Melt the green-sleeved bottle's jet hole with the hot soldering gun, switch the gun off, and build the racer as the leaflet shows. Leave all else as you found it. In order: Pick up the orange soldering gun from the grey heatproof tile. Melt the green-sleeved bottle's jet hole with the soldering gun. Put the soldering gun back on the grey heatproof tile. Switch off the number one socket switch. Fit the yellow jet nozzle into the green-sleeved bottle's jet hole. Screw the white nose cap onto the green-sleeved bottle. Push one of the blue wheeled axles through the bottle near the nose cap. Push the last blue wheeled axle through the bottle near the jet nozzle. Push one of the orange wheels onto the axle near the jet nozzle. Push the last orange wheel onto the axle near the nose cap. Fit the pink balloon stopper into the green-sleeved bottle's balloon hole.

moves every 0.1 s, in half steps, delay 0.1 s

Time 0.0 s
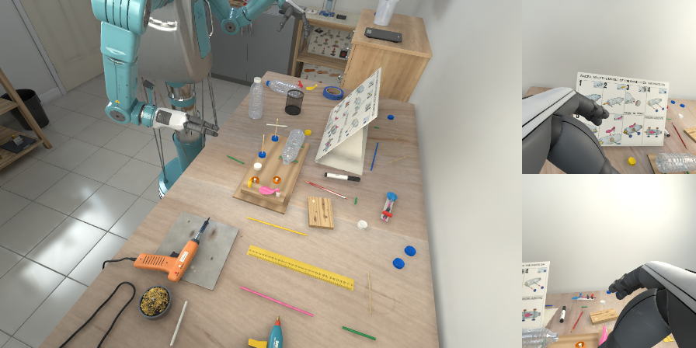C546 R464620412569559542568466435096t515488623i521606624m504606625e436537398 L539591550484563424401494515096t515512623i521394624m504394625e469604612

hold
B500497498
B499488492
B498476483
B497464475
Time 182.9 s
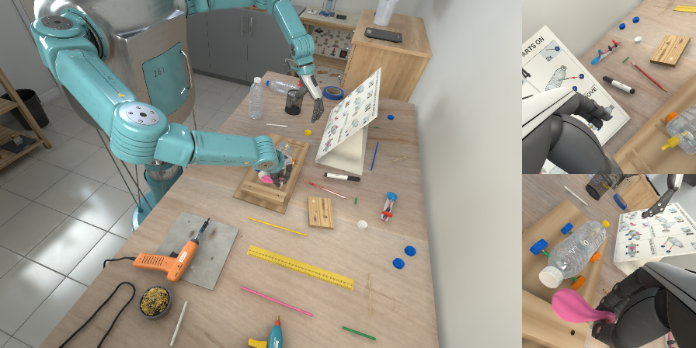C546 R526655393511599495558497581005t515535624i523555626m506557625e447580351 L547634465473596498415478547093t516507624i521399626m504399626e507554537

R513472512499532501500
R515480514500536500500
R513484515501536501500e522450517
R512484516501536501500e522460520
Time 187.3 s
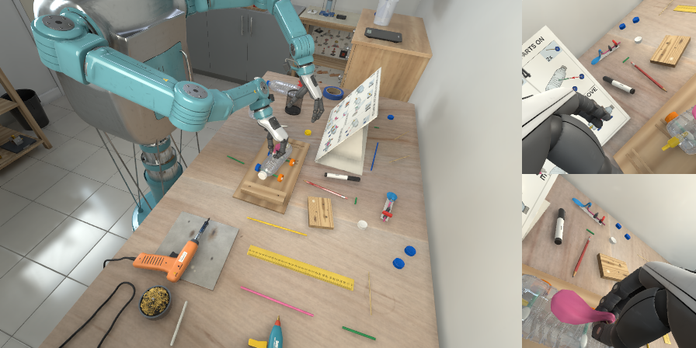C546 R522653426498600497572500430005t515535624i524554625m506556625e464586387 L547634465473596498415478547093t516507624i521399626m504399626e507554537

Rt501507498i499496499m500497499
R500500500t500502500i500499500m500499500
Rt500499500i500501500m500501500
Rt500499500i500501500m500501500
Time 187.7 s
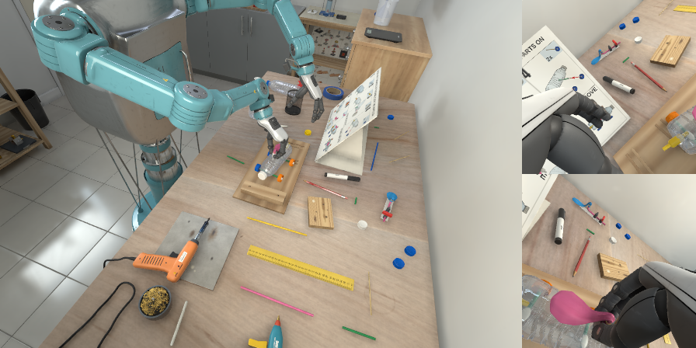C546 R522653426498600497572500430007t514534624i524554626m506557625e464586387 L547634465473596498415478547093t516507624i521399626m504399626e507554537

Rt500498500i500502500m500502500
Rt500498500i500503500m500503500
Rt500494500i500509500m500507500
Rt501489500i499513500m500512500
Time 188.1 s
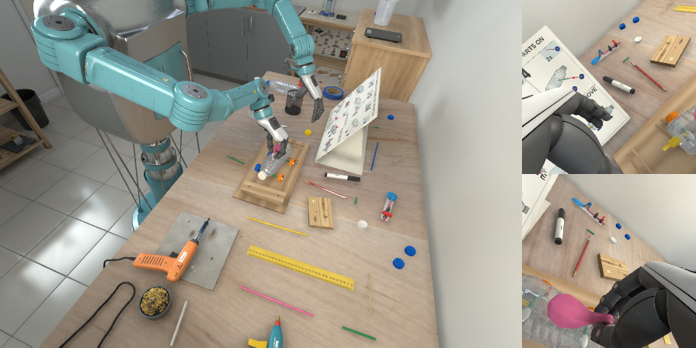C546 R522653426498600497572500430012t514531624i524557625m506559625e464586387 L547634465473596498415478547093t516507624i521399626m504399626e507554537

Rt501485500i499514500m500516500
Rt501482500i500518500m500518500
Rt500481500i500520500m500518500
Rt500482500i500520500m500517500
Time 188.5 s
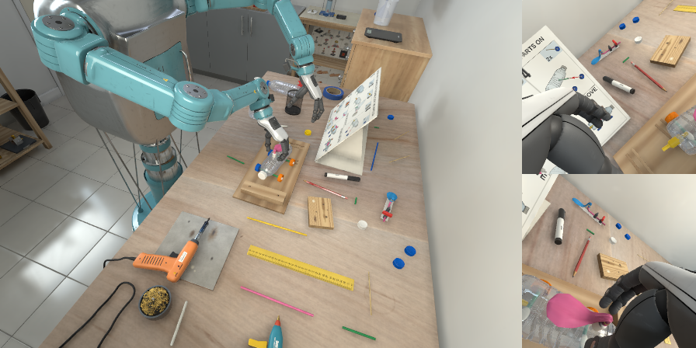C546 R522653426498600497572500430041t515517625i523572626m506575625e464586387 L547634465473596498415478547093t516507624i521399626m504399626e507554537

Rt500490500
hold
hold
hold
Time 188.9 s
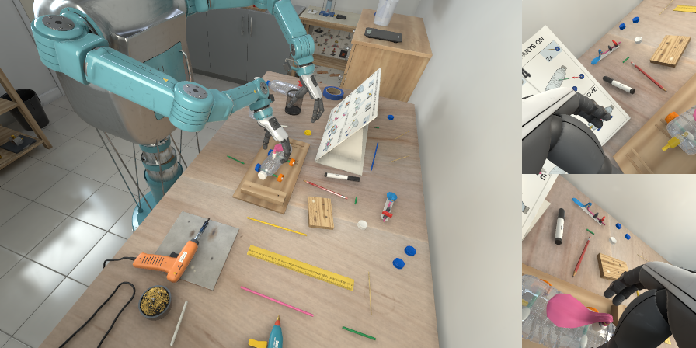C546 R522653426498600497572500430075t515501625i524592626m506592625e464586387 L547634465473596498415478547093t516507624i521399626m504399626e507554537

hold
hold
hold
hold
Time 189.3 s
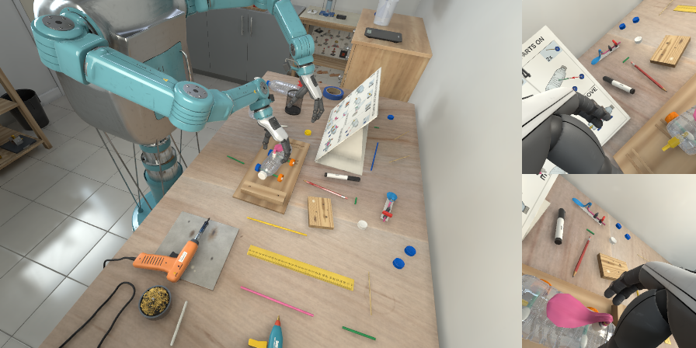C546 R522653426498600497572500430075t515501625i523592626m506592625e464586387 L547634465473596498415478547093t516507624i521399626m504399626e507554537

hold
hold
hold
hold
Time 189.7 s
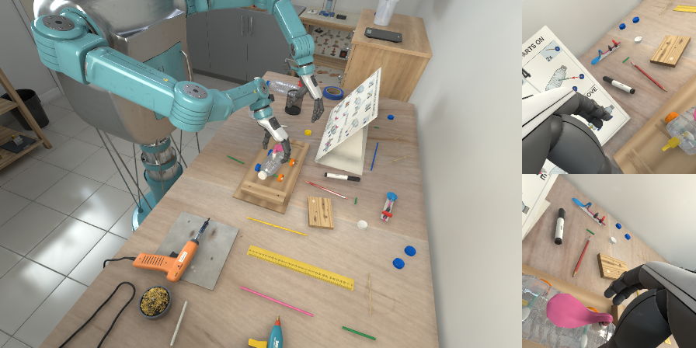C546 R522653426498600497572500430075t515501625i523592626m506592625e464586387 L547634465473596498415478547093t516507624i521399626m504399626e507554537

R500502500500498500500
R500506503499494501500
R500508503497488503500e497510500
R500510503496486504500e496514499
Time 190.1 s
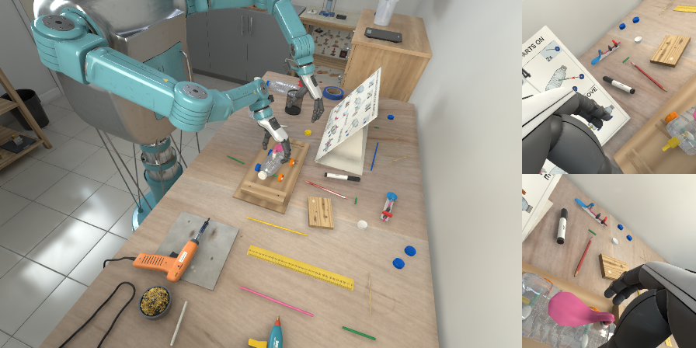C546 R522654426497600496574500433075t515501625i523592626m506592625e464587387 L547634465473596498415478547093t516507624i521399626m504399626e507554537

R500512503496486504500e496512499
R503512503496484504500e497506500
R502510504496484504500
R500512503496484504500
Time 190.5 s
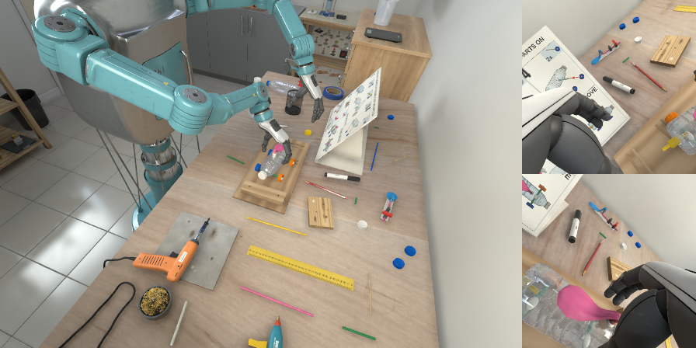C546 R523656427494600493581500442075t515501625i523592626m506592625e463589387 L547634465474596498415478547093t516507624i521399626m504399626e507554537

R500512503497486503500
R500512503499490501500
R501514501499494501500e494514503
R501516501e492520506
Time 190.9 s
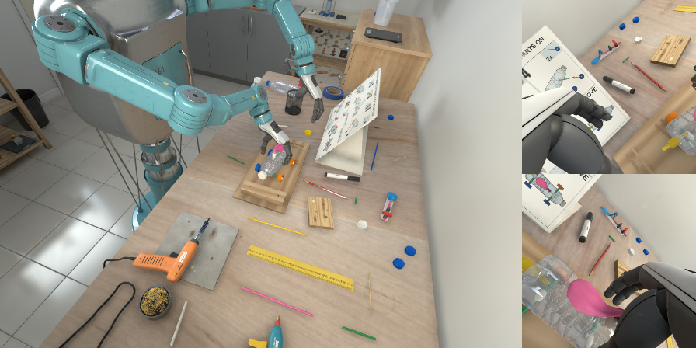C546 R522658427493599490586501449075t515501625i523592626m506592625e463589387 L547634465473596498415478547093t516507624i521399626m504399626e507554537

R500516500e490520505
R500516500e492518503
R500514500e493518505
R500512500e493518505
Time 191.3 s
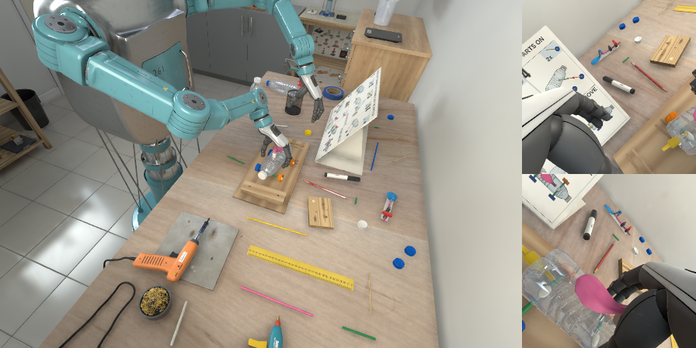C546 R523662427493599490586501449075t515501625i523592626m506592625e461593388 L547634465473596498415478547093t516507624i521399626m504399626e507554537

R500508500e493514502
hold
R500502500
hold
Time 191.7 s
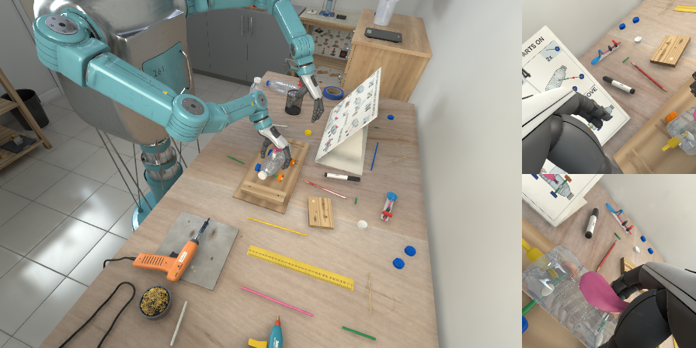C546 R523663427493599490586501449075t515501625i523592626m506592625e460596389 L547634465473596498415478547093t516507624i521399626m504399626e507554537

hold
Rt500502500i500498500m500497500
Rt500504500i500496500m500495500
hold
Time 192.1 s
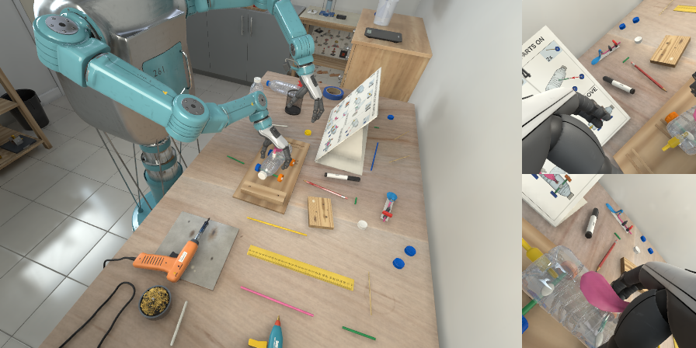C546 R523663427493599490586501449075t515502625i523592626m506592625e460596389 L547634465473596498415478547093t516507624i521399626m504399626e507554537

Rt500504500i500496500m500495500
Rt500504500i500496500m500495500
Ri500496500m500495500
Rt500504500i500496500m500495500
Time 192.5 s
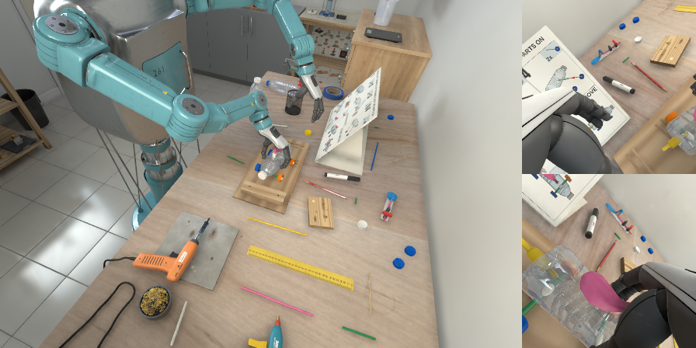C546 R523663427493599490586501449063t515507625i523586626m506584625e460596389 L547634465473596498415478547093t516507624i521399626m504399626e507554537

Rt500504500i500496500m500495500
Ri500496500m500495500
Rt500499500i500495500m501500500
Ri500495500m500501500
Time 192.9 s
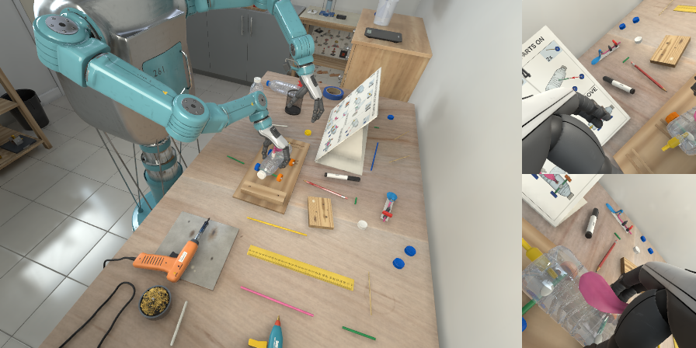C546 R523663427493599490586501449057t515509625i523582626m506581625e460596389 L547634465473596498415478547093t516507624i521399626m504399626e507554537

Rt500501500i501500500m500499500
Rt500507500i500499500m500496500
Rt501512499i500498499m500494499
Rt501513499i499495499m500494498
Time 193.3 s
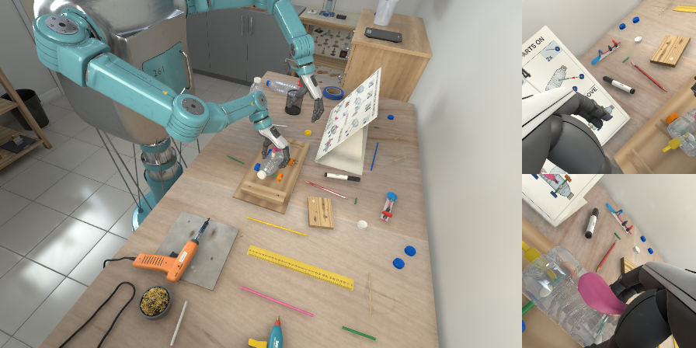C546 R523663427493599490586501449056t515509625i524580626m506580626e460596389 L547634465473596498415478547093t516507624i521399626m504399626e507554537

hold
Rt500512499i499493500m500492499
hold
Rt500512499i500493500
